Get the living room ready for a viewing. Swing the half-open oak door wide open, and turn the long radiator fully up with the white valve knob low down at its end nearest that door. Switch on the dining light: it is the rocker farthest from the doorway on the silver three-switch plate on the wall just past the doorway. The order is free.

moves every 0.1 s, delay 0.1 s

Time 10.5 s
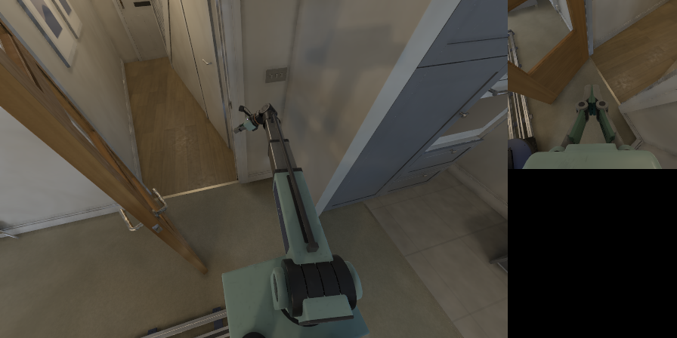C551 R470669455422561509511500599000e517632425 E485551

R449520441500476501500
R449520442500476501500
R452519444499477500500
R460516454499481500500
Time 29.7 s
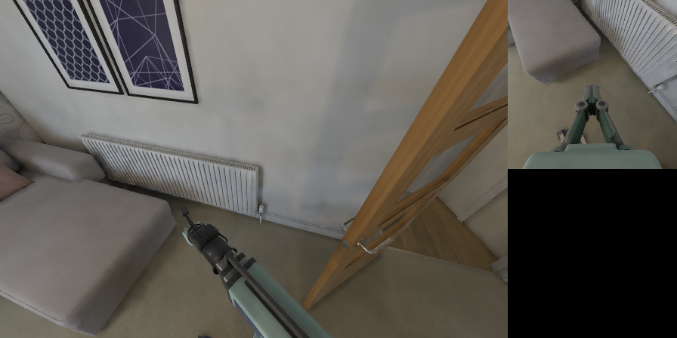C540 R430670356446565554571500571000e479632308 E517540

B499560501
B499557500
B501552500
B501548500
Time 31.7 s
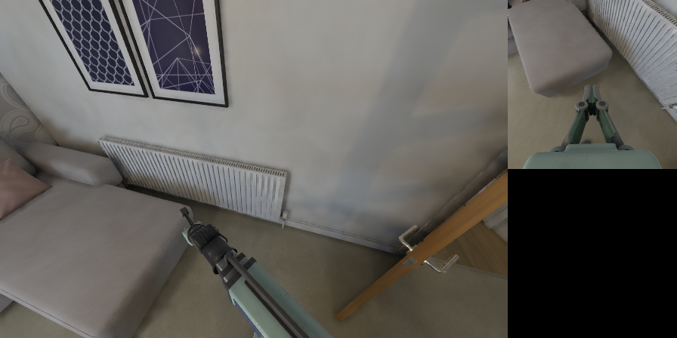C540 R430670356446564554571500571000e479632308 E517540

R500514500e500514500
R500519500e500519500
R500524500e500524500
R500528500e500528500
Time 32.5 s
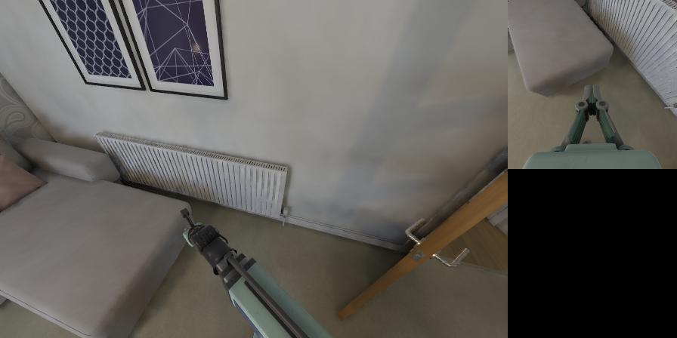C540 R430672356446564554571500571000e479633308 E517540

R500521500e500521500
R500521500e500521500
R500522500e500522500
R500522500e500523500
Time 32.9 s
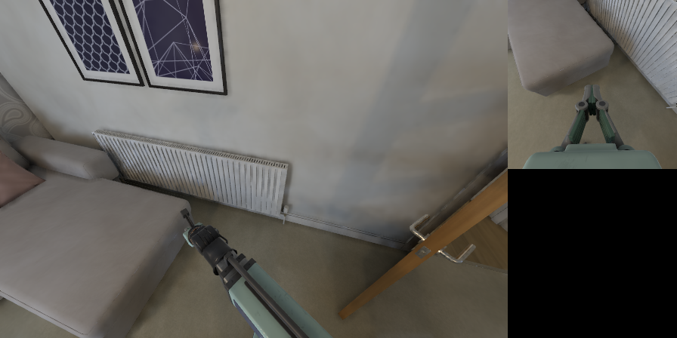C540 R430672356446564554571500571000e479633308 E517540

R500524500e500525500
R500527500e500527500
R500528500e500528500
R500528500e500528500
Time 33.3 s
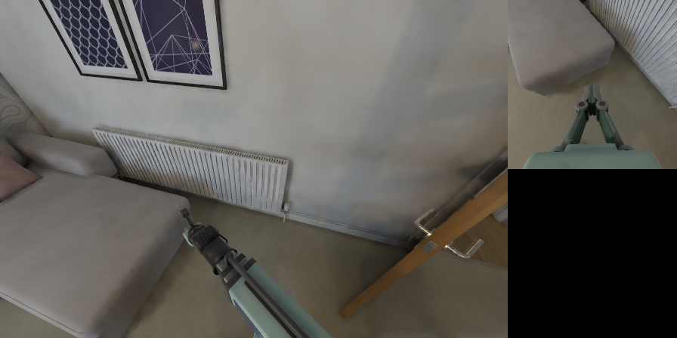C540 R430672356446564554571500571000e479633308 E517540

R500528500e500528500
R500528500e500528500
R500527500e500527500
R500526500e500526500
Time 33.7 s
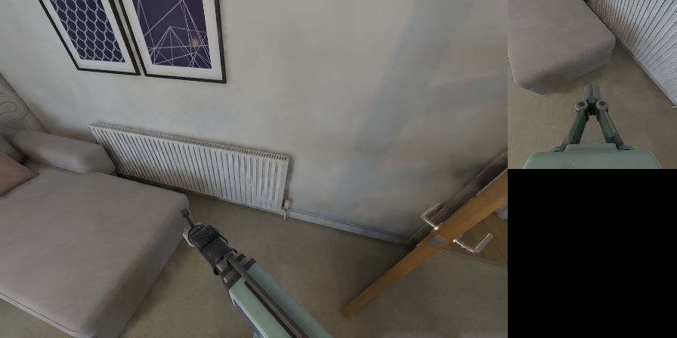C540 R430672356446564554571500571000e479633308 E517540

R500524500e500524500
R500524500e500524500
R500524500e500524500
R500525500e500525500
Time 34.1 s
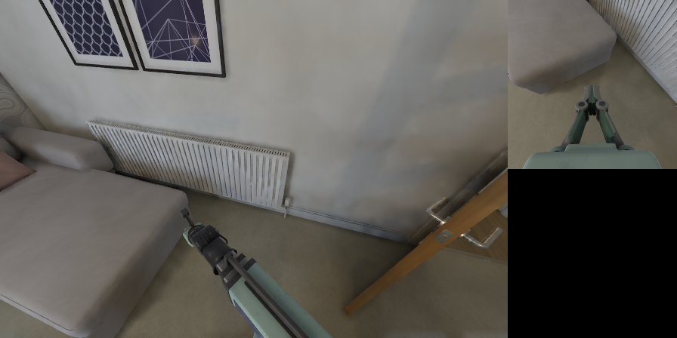C540 R430672356446564554571500571000e479633308 E517540

R500525500e500525500
R500525500e500525500
R500524500e500524500
R500523500e500523500
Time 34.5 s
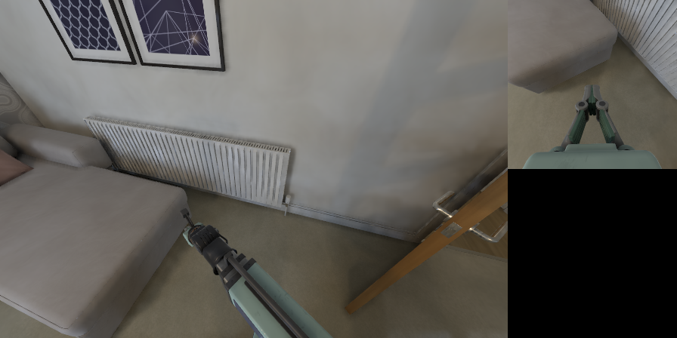C540 R430672356446564554571500571000e479633308 E517540

R500520500e500521500
R500516500e500517500
R500511500e500512500
hold
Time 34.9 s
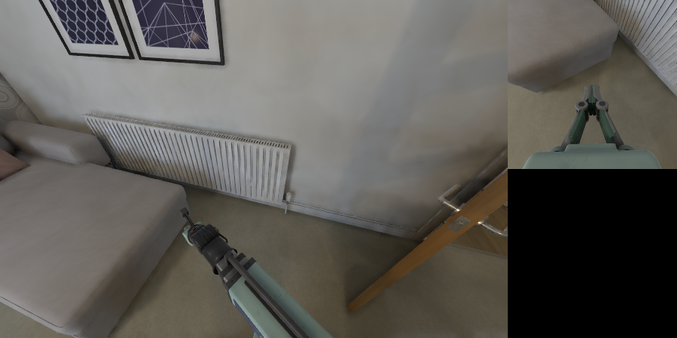C540 R430670356446564554571500571000e479631308 E517540

hold
hold
hold
R500502500
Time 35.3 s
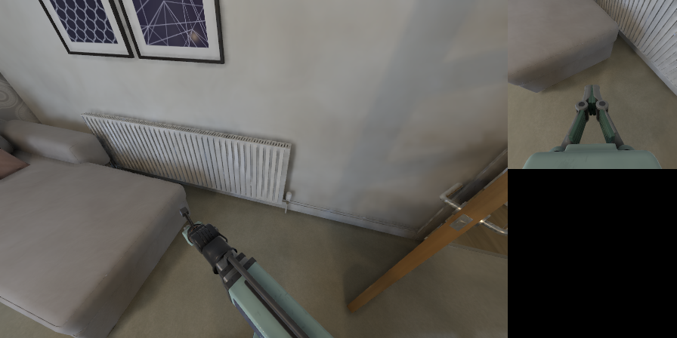C540 R430670356446564554571500571000e479632308 E517540

R500505500e500505500
R500510500e500510500
R500516500e500516500
R500521500e500521500
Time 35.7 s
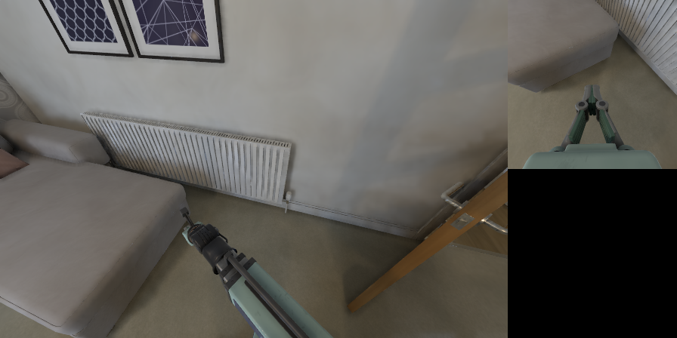C540 R430670356446564554571500571000e479632308 E517540

R500526500e501526499
R500530500e500529500
R500530500e500529500
R500527500e500527500
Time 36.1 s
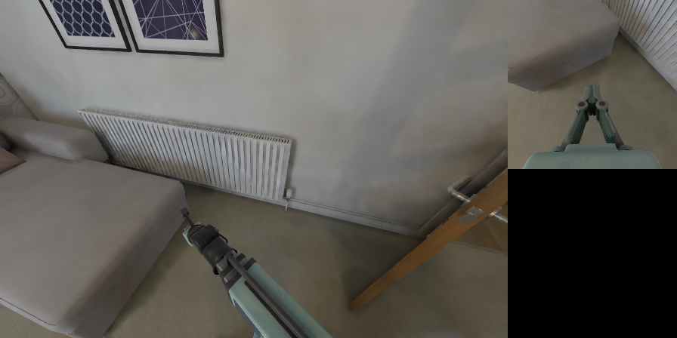C540 R430671356446564554571500571000e479633308 E517540

R500527500e500527500
R500528500e500528500
R500528500e500528500
R500528500e500528500
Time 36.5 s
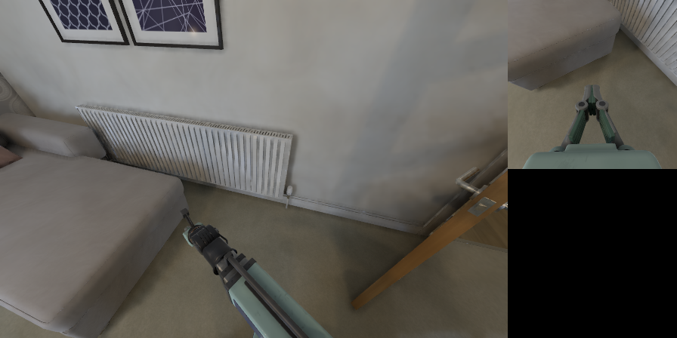C540 R430671356446564554571500571000e479633308 E517540

R500527500e500527500
R500526500e500526500
R500526500e500526500
R500526500e500526500
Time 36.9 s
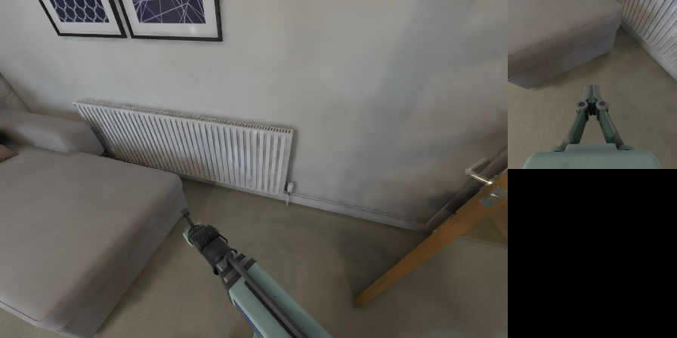C540 R430671356446564554571500571000e479632308 E517540

R500527500e500527500
R500527500e500527500
R500527500e500527500
R500527500e500527500
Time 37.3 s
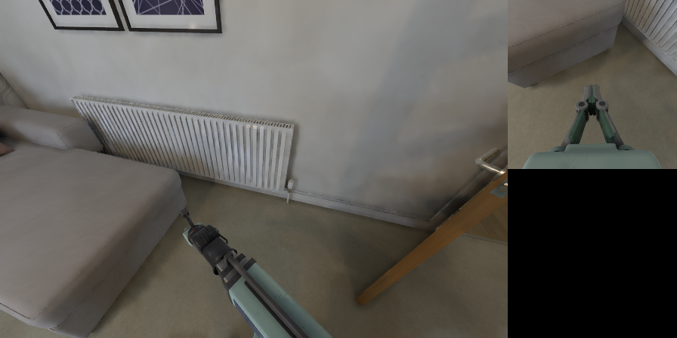C540 R430671356446564554571500571000e479633308 E517540

R500527500e500527500
R500526500e500526500
R500525500e500525500
R500526500e500526499
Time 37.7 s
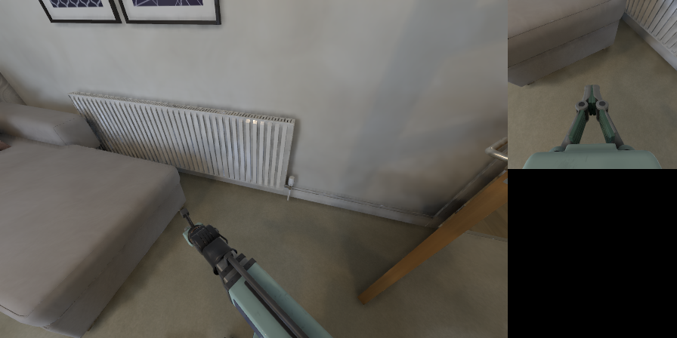C540 R430671356446564554571500571000e479633308 E517540

R500526500e500526500
R500526500e500526500
R500526500e500526500
R500525500e500525500
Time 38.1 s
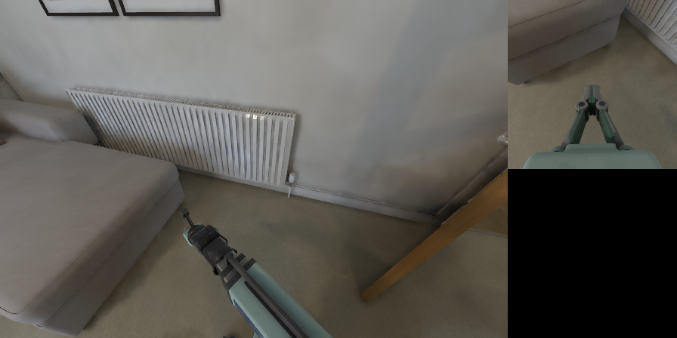C540 R430671356446564554571500571000e479632308 E517540

R500523500e500523500
R500519500e500520500
R500514500e500515500
R500508500
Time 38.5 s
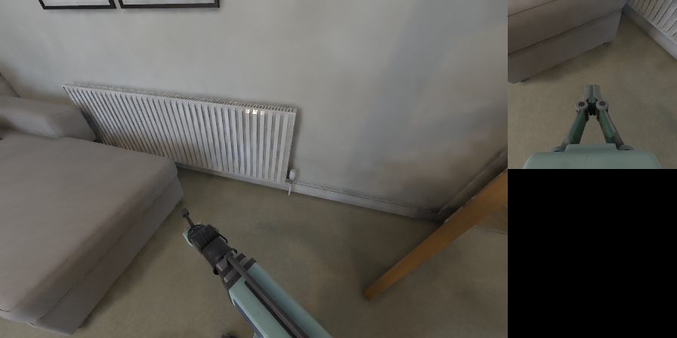C540 R430670356446564554571500571000e479632308 E517540

hold
hold
R502502501
R509504509500502500500
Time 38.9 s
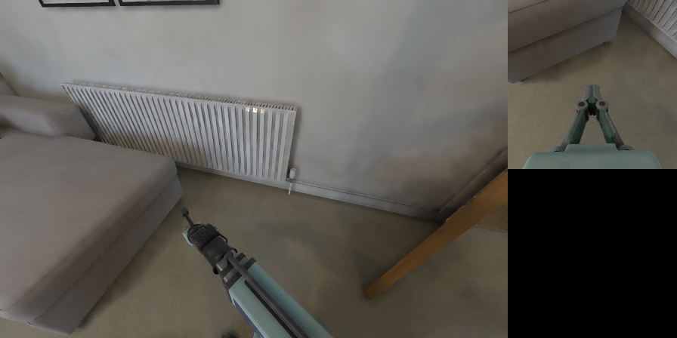C540 R431670356446564554571500571000e479632308 E517540

R520506519500505500500
R534509534500508500500
R546512545500511500540
R555514553500513500540
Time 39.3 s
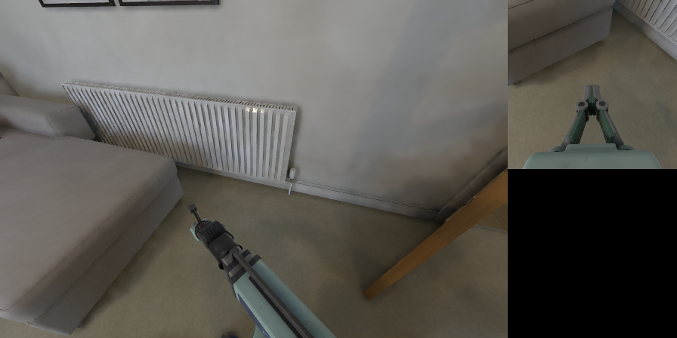C540 R441673366450564558576500565000e485634314 E517540

R558515556500513500540
R560515557500514500540
R560515558500514500540
R560516558500514499540
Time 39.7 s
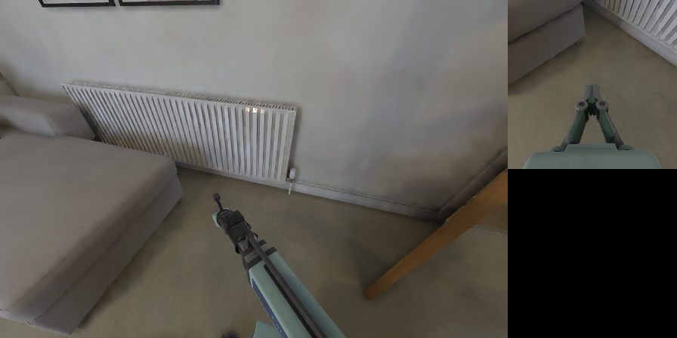C540 R464679388461564566586501550004e496638327 E517540

R559517558500513499540
R559517557501513499540
R559517557501513499518
R558517557500513499500
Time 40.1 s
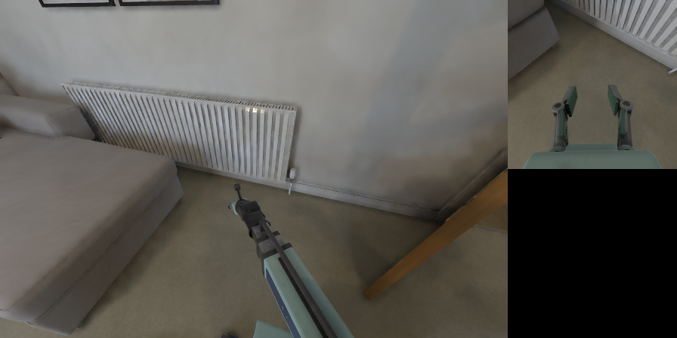C540 R482684406470564571592500538057e507643342 E517540

R558517557500513500500
R558517557500512500500
R558518556500512500500
R557518556500511499500
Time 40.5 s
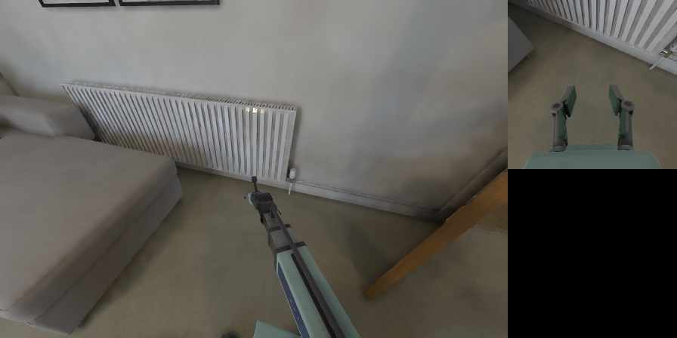C540 R502690425481564574597501525057e518648359 E517540

R557519556500511499500
R557519556501511499500
R557519555501511500500
R556518555500511500500
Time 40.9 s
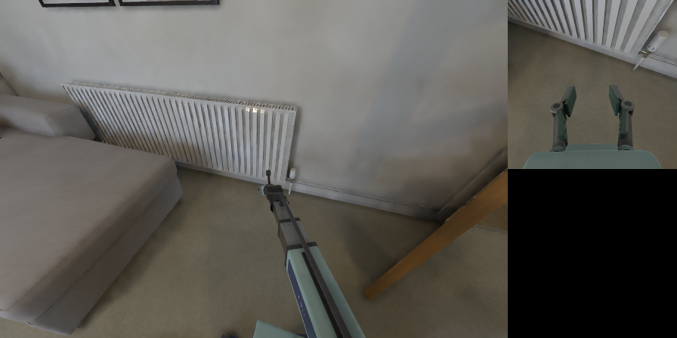C540 R522696445491564576599500512057e530655377 E517540

R556518555500511500500
R556519555500511500500
R556519554500510499500
R556519554500510499500
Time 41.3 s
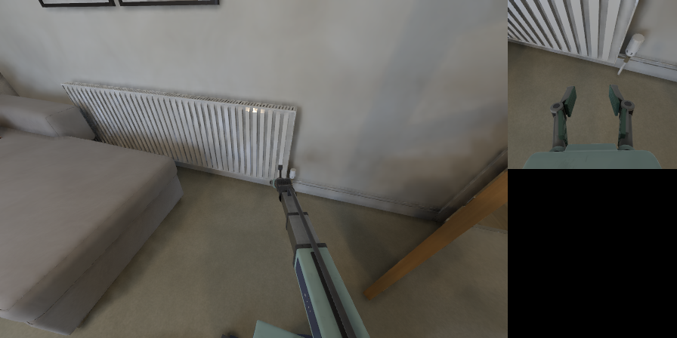C540 R541703464500564577600500499057e542661396 E517540

R555519554500510499500
R555519554500511500500
R552517552500510500500
R544514543500508500500
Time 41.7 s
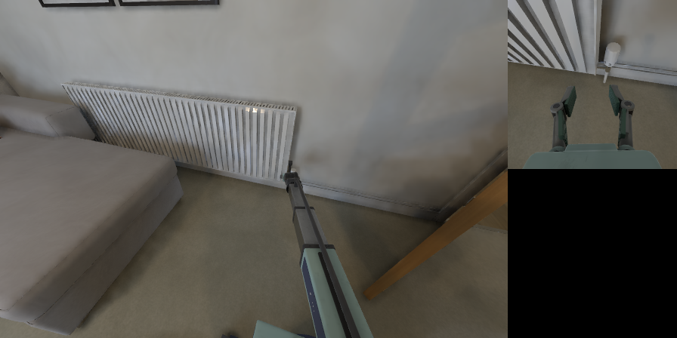C540 R561709483510565576599500487057e554667415 E517540

R533510531500506500500
R519506518
hold
hold
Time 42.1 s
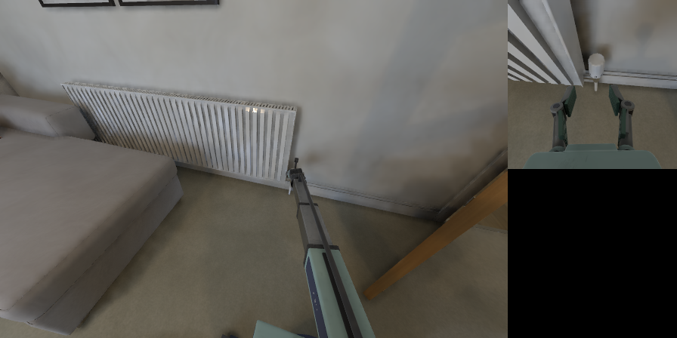C540 R569712491513565575598500482057e560670424 E517540

hold
hold
R502506508
R505512516
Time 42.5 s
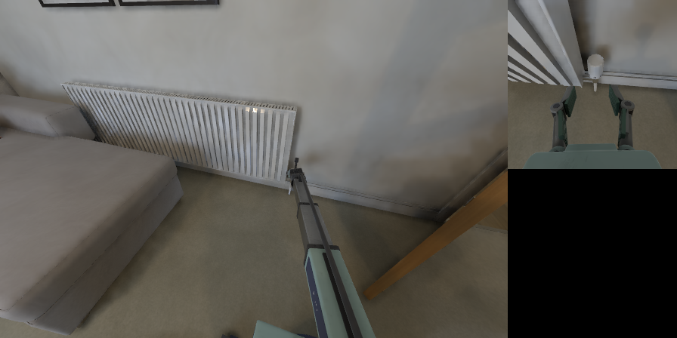C540 R569712492514565575598500482057e560670425 E517540

R509520526501501500500
R511524532
R512526535
R511525533
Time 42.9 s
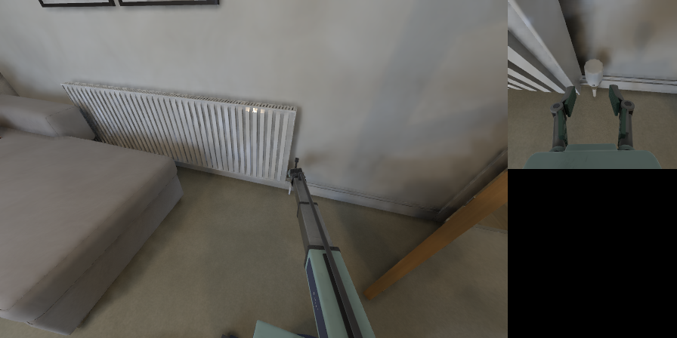C540 R573720502514564576598500481057e563677435 E517540

R508522528
R506518523
R504515519
R503513516
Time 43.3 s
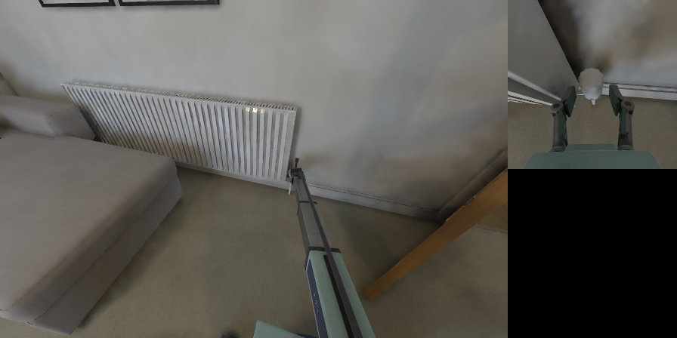C540 R576727511514564576598500481057e565684444 E517540

R502513515
R502511513
R502508509
hold
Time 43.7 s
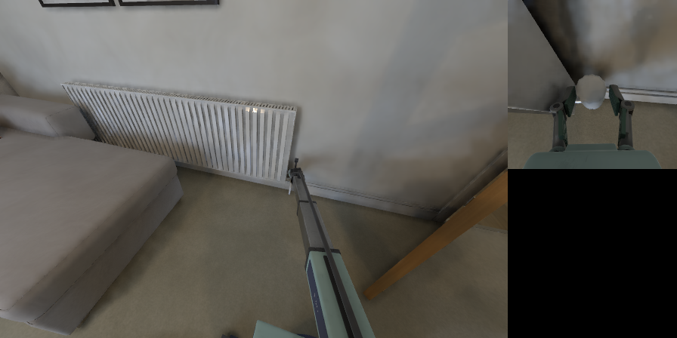C540 R576731515514564576598500481057e566687448 E517540

hold
hold
R500500500500500500460
R500500500500500500460
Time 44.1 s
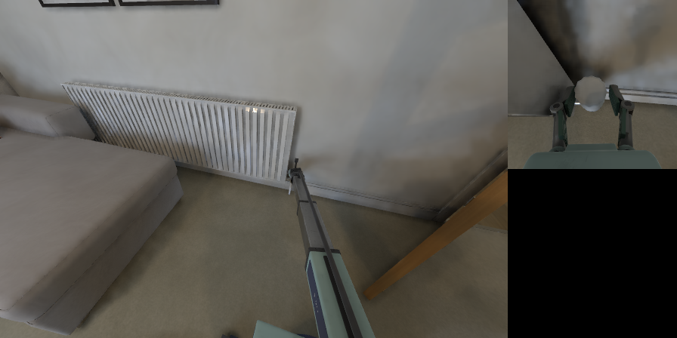C540 R577731516514564576598500481057e566688449 E517540

R500500500500500500460
R500500500500500499460
R501500500500499499490
R501501500500493499490
